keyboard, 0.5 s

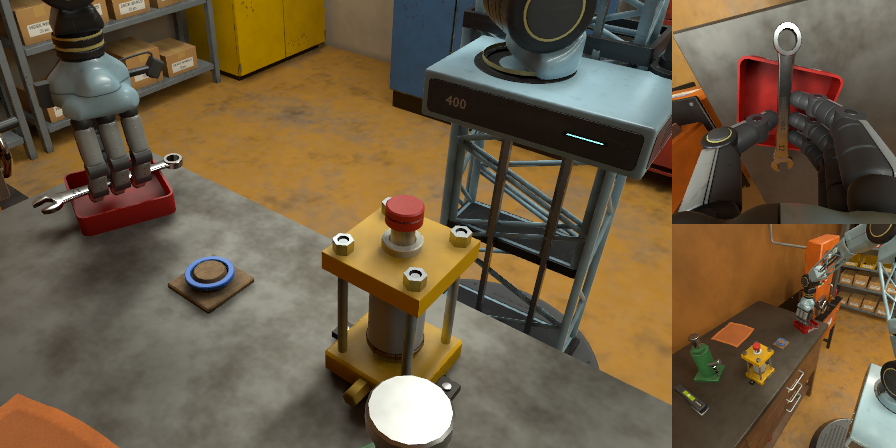R -316 452 747, 1 100 -2, 60 -2 -80, 12, tips 0 -20 174, 30 15 177, 0 16 177, -30 16 177. Base. Camera 1398, 0 58 81, 100 0 0

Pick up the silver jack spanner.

> d1 r13 w1 x12
